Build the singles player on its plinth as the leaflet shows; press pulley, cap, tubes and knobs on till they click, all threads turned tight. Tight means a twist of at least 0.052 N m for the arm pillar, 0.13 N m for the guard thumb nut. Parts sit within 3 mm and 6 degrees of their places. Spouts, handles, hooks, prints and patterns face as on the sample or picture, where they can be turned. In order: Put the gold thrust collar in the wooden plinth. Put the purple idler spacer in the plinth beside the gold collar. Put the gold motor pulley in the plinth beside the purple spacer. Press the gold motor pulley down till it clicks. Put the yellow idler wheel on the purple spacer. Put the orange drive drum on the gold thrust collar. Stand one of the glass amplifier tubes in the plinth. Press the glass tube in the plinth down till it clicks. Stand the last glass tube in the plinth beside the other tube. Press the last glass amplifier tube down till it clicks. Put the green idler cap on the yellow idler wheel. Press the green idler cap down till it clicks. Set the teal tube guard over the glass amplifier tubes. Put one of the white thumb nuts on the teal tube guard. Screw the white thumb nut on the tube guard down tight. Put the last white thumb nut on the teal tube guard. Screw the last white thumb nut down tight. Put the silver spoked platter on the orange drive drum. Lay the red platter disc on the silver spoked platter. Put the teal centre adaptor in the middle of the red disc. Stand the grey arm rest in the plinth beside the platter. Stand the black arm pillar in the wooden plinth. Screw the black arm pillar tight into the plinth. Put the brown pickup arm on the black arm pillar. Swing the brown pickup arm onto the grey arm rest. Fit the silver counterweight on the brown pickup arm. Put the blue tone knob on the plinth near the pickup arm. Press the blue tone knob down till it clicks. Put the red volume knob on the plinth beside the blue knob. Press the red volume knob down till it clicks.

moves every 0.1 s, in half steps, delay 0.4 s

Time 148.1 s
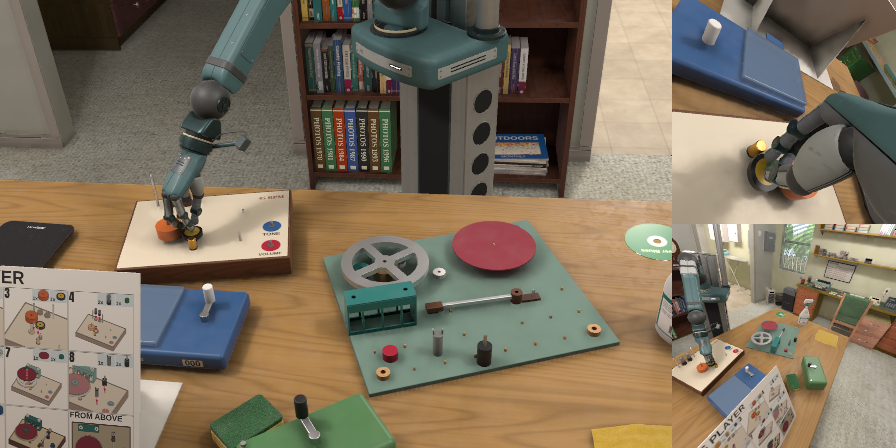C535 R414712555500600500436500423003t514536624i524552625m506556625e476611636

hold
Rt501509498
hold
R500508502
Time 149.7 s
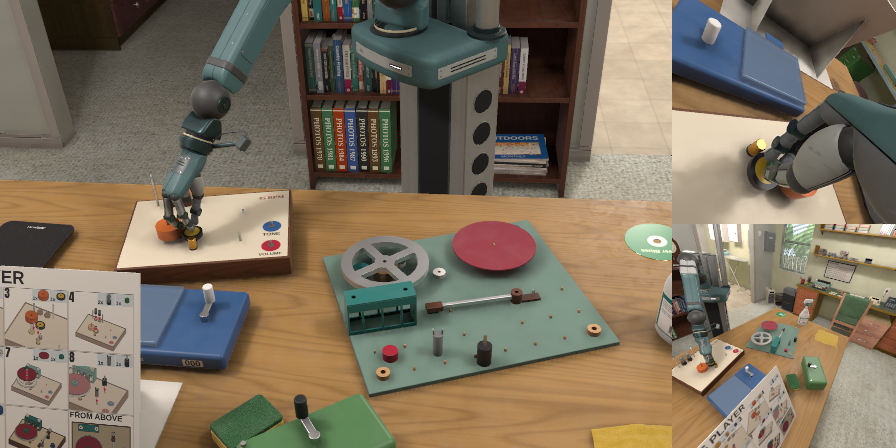C535 R414713555500600500436500423002t515537625i524553626m506556625e476611636

Rt500507498i499497499
R500504502t500506498m500495498
R500498500i499498500
Rt500505498
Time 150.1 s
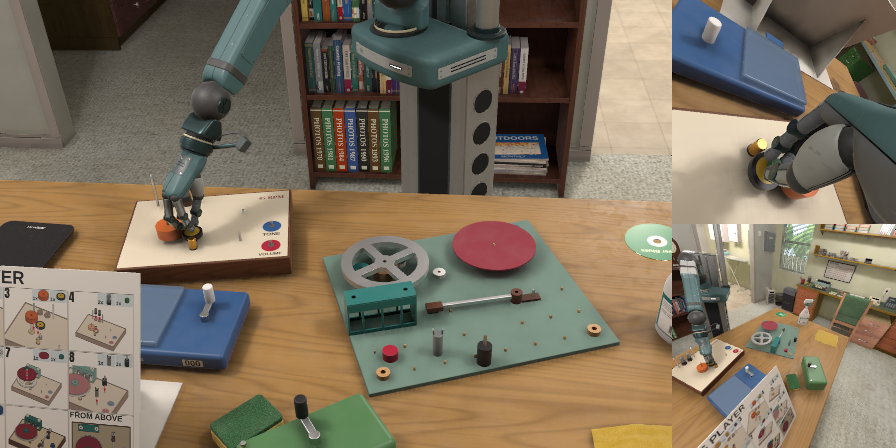C535 R414713555500600499436499423003t515537625i524553626m506556626e476612636

Ri499498499m500496498
hold
Rt500505499
hold
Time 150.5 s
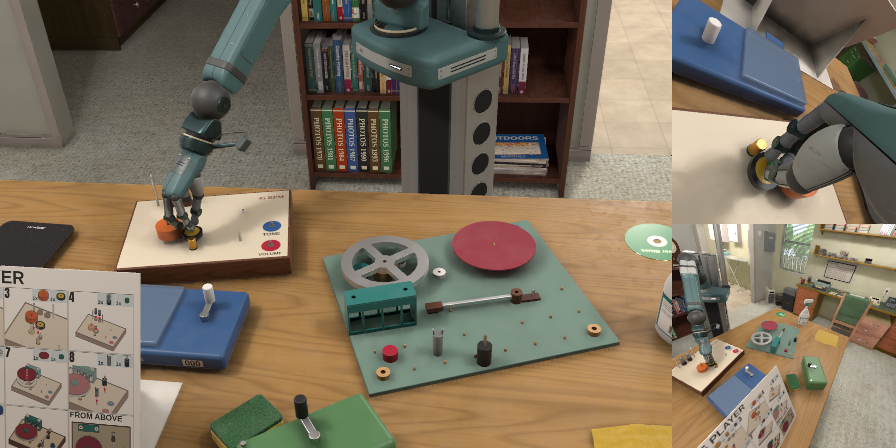C535 R414713555500600500436500423003t515537625i524553626m506556626e476611636

hold
R500498500
R502496500
hold
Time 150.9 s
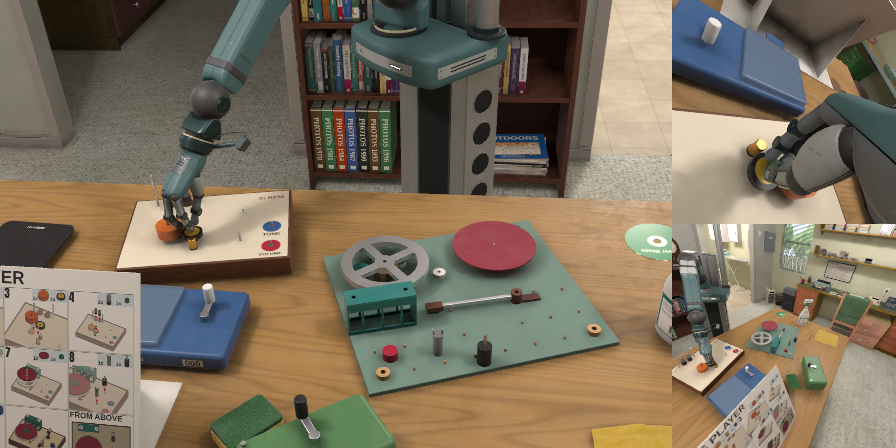C535 R414713555500600500436500423003t515536624i524553625m506556625e476611636

R502498500t500505499
R502502502
R500506502i500499500
R500510500
